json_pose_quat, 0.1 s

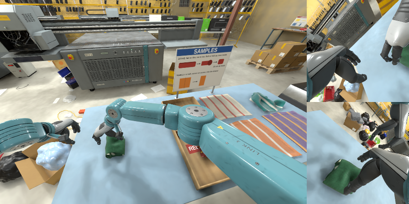R 402 221 891, 1 -9 -100, -10 99 -9, 96, tips 15 -12 123, 21 102 125, 4 106 126. L 398 372 940, 0 0 -100, -98 -22 0, 45, tips 15 -17 124, 21 -76 125, 4 -77 125. Base. Head 0 42. Camera 147 0 1384, 74 0 -67, 0 -100 0
{"right": {"position": [0.402, 0.221, 0.891], "rotation": [0.001, -0.051, 0.998, -0.047], "gripper": 0.096, "thumb": [0.015, -0.012, 0.123], "index": [0.021, 0.102, 0.125], "middle": [0.004, 0.106, 0.126]}, "left": {"position": [0.398, 0.372, 0.940], "rotation": [0.001, 0.780, -0.626, 0.001], "gripper": 0.045, "thumb": [0.015, -0.017, 0.124], "index": [0.021, -0.076, 0.125], "middle": [0.004, -0.077, 0.125]}, "base": [0.000, 0.000, 0.000], "head": [-0.001, 0.735]}

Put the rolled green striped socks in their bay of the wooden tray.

{"right": {"position": [0.402, 0.220, 0.898], "rotation": [0.001, -0.051, 0.998, -0.039], "index": [0.021, 0.105, 0.125]}, "left": {"position": [0.398, 0.372, 0.939], "index": [0.021, -0.077, 0.126]}, "head": [0.001, 0.733]}
